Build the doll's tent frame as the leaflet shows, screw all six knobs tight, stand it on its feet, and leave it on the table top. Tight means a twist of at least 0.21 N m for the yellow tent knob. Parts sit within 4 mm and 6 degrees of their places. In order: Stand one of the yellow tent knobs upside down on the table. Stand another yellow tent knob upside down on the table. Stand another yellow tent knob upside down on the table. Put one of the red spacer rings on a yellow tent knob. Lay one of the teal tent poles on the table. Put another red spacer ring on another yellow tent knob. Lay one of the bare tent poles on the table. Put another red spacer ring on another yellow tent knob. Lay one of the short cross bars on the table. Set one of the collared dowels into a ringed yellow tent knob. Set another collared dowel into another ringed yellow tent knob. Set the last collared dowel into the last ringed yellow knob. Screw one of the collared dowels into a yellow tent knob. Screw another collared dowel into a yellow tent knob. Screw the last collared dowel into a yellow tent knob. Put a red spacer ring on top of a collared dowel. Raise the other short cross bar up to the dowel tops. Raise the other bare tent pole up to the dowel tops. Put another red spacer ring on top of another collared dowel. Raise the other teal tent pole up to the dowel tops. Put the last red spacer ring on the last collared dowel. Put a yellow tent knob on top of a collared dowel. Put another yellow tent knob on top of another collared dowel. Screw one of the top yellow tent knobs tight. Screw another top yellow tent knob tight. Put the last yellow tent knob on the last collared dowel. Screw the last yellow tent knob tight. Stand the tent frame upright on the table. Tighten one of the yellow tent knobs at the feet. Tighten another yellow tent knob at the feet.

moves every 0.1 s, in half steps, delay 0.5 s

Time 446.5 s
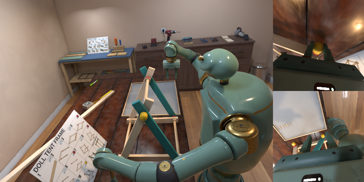C529 R546635541500600500598500483046e597617578 L459695409520588544402518509031e512636354

L498498501502500522500
hold
L500500500
hold
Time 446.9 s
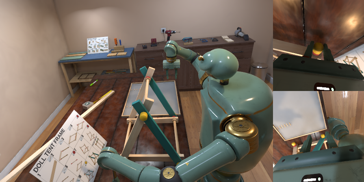C529 R546635541500600500598500483046e597617578 L459695409508589545401504509031e515637347

L500500500501500504500
L498500499503500518500
L496500499503500534500
L496498499503500541500
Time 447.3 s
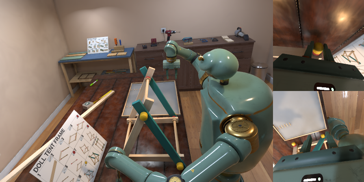C529 R546635541500600500598500483046e597617578 L458695409494589546401489509031e519638341

L498498499505500538500
L498498501503500524500
hold
hold
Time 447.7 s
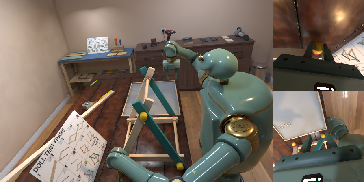C529 R546635541500600500598500483046e597617578 L458695409487587547402481509031e520639340

L498500501502500520500
L496498499505500538500
L498496499506502542500
L498496499505502538500
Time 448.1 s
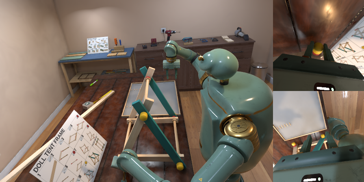C529 R546635541500600500598500483046e597617578 L457695409469582548409461509031e525641333

L500496500503500526500
hold
hold
hold
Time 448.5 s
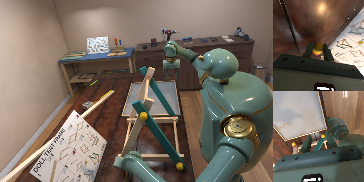C529 R546635541500600500598500483046e597617578 L457695410457575550416446508032e528643330

hold
L498498501502500520500
L496496501502500537500
L500494500504502543500
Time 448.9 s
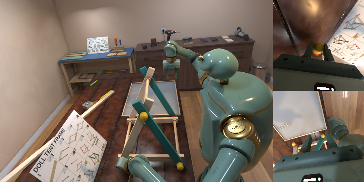C529 R546635541500600500598500483046e597617578 L456694410447568551424435508032e532646327

L500494500505502538500
L502496499503502524500
L502498499
hold
hold
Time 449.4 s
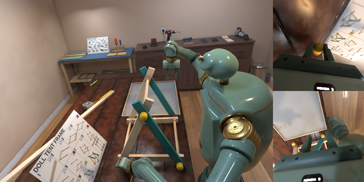C529 R546635541500600500598500483046e597617578 L456694410437558552436424507032e534650326

L502500499501500502515
hold
hold
L500498500498500501500
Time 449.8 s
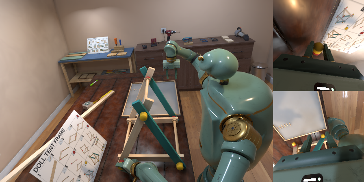C529 R546635541500600500598500483046e597617578 L456693410430547553447415506031e539656326

L510492491e512504492
L529480477e533504476
L546476464506502490500e541486461
L555478460515508471500e534450451
L550484463523512456500
